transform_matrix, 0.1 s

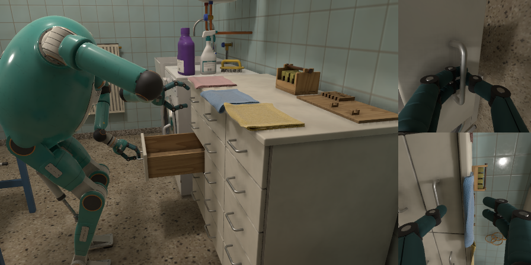R 506 -111 859, 99 -1 -11, 11 0 99, 59, tips 0 -39 146, 12 38 147, -12 38 147. L 284 208 461, 78 1 -62, -62 0 -78, 0, tips 0 3 143, 12 -3 145, -12 -2 145. Base. Camera 309 -1321 1133, 20 92 -34, 98 -21 -1
right matrix: 0.014 0.113 0.993 0.506 1.000 0.003 -0.015 -0.111 -0.004 0.994 -0.113 0.859; gripper: 0.059; thumb: 0.000 -0.039 0.146; index: 0.012 0.038 0.147; middle: -0.012 0.038 0.147
left matrix: 0.004 -0.621 0.784 0.284 -1.000 0.004 0.007 0.208 -0.007 -0.784 -0.621 0.461; gripper: 0.000; thumb: 0.000 0.003 0.143; index: 0.012 -0.003 0.145; middle: -0.012 -0.002 0.145
base: 0.000 0.000 0.000

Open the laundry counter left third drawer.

right matrix: 0.014 0.113 0.994 0.505 1.000 0.003 -0.015 -0.111 -0.004 0.994 -0.113 0.859; gripper: 0.060; thumb: 0.000 -0.038 0.146; middle: -0.012 0.037 0.147
left matrix: 0.004 -0.621 0.784 0.281 -1.000 0.003 0.007 0.208 -0.007 -0.784 -0.621 0.463; thumb: 0.000 -0.015 0.132; index: 0.012 0.011 0.138; middle: -0.012 0.013 0.136
